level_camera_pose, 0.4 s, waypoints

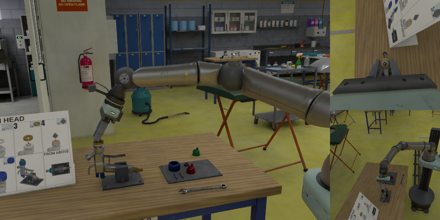R -244 345 956, -48 87 -13, -27 0 96, 28. Base. Camera 1383, -1 26 97, 100 2 0
R439586489452587487473500596028 B500500500

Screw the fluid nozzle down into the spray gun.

R439586489461587469438500579010
